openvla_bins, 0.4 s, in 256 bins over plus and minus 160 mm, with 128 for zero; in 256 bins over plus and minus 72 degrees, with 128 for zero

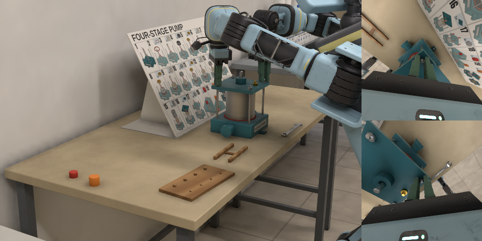R 300 -152 1981, 2 96 30, 89 -15 44, 12. L 131 -137 1939, -1 96 30, -13 -29 95, 12. Base. Camera 638, 0 -95 -30

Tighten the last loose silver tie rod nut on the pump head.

128 128 128 130 215 156 0 128 128 128 128 215 155 0 128 128 128
